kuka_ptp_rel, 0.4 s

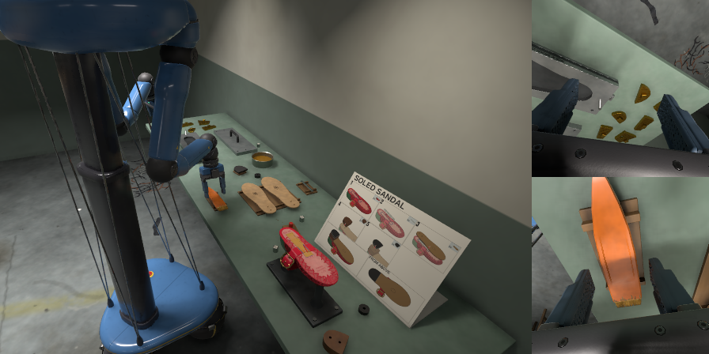R joints -9 -33 122 -11 -99 132, 199 -239 868, -14 -22 -97, 84 -55 0, 65. L joints 17 6 115 0 -103 -28, 492 343 1007, 28 9 -95, 17 97 14, 94. Torso joints 786. Base. Camera -746 -951 1641, 77 38 -51, 46 -89 4

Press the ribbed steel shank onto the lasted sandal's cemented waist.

R: PTP_REL {A1 0.20, A2 -0.48, A3 4.66, A4 -0.20, A5 -4.07, A6 -1.04}
